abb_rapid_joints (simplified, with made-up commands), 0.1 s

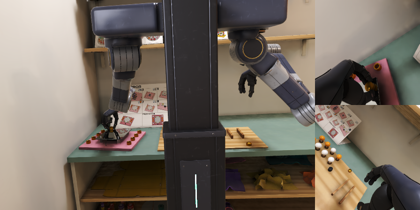R joints 90 45 -64 123 60 -85 -4, 418 -311 254, 14 4 -99, 96 26 14, 50, tips 15 14 124, 24 79 126, 6 79 125, -10 41 66, -22 39 60. L joints 17 52 -23 36 -20 -90 94, 593 416 58, -2 1 -100, 14 -99 -1, 17, tips 15 -31 124, 23 -63 124, 6 -64 124, -9 -40 64, -21 -39 58. Torso joints 620. Base. Camera -778 53 460, 98 6 -20, 5 -100 -6
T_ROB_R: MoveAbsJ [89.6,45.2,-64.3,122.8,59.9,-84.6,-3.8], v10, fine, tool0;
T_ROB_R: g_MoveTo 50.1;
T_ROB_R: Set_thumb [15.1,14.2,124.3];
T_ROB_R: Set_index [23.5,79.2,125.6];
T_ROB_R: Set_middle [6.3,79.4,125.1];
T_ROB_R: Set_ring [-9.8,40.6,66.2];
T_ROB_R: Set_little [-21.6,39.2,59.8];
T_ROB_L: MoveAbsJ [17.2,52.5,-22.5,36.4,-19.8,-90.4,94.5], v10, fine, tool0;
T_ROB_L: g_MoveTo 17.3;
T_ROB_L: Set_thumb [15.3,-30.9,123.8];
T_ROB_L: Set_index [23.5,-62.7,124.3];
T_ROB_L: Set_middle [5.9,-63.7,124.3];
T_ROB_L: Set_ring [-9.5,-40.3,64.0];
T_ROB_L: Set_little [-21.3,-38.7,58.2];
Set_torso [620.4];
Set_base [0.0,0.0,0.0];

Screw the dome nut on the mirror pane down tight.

T_ROB_R: MoveAbsJ [89.6,45.2,-64.4,122.8,59.9,-84.6,-3.8], v10, fine, tool0;
T_ROB_R: g_MoveTo 49.9;
T_ROB_R: Set_thumb [15.0,13.8,124.3];
T_ROB_R: Set_index [24.0,79.6,125.6];
T_ROB_R: Set_ring [-9.9,40.9,66.3];
T_ROB_R: Set_little [-21.5,39.3,59.8];
T_ROB_L: MoveAbsJ [24.3,43.5,-27.2,52.9,-18.2,-83.0,75.0], v800, fine, tool0;
T_ROB_L: g_MoveTo 0.9;
T_ROB_L: Set_thumb [16.7,-53.3,115.4];
T_ROB_L: Set_index [21.5,-52.8,121.4];
T_ROB_L: Set_middle [5.5,-53.8,120.4];
T_ROB_L: Set_ring [-10.0,-40.3,61.4];
T_ROB_L: Set_little [-20.2,-39.2,55.5];
Set_base [-0.1,0.0,0.0];
